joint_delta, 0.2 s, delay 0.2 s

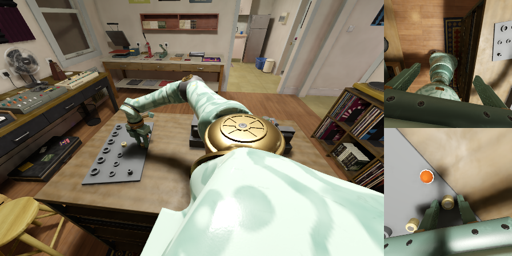R joints 87 63 -107 74 -109 79 84, 475 -487 33, 0 -1 -100, -99 11 0, 38. L joints 135 10 -104 87 163 -106 104, 409 13 375, 0 0 -100, 0 -100 0, 110. Torso joints 380. Base. Head -72 39. Camera 73 -73 549, 24 -74 -63, -95 -31 0

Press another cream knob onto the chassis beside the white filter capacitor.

R498499501498500497501462 B500500500
